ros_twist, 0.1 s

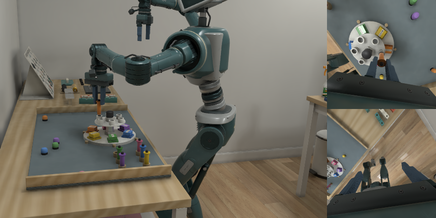R 378 -174 389, 0 0 -100, 0 -100 0, 110. L 371 350 162, 0 0 -100, 100 -5 0, 22. Base. Camera -329 1688 557, 29 -92 -27, -95 -31 4

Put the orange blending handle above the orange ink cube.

right_twist: {linear: {x: 0.000, y: 0.000, z: 0.000}, angular: {x: 0.00, y: 0.00, z: 0.00}}
right_gripper: {position: 0.110}
left_twist: {linear: {x: -0.002, y: 0.004, z: -0.021}, angular: {x: 0.00, y: 0.00, z: 0.00}}
left_gripper: {position: 0.014}
cmd_vel: {linear: {x: 0.000, y: 0.000}, angular: {z: 0.00}}
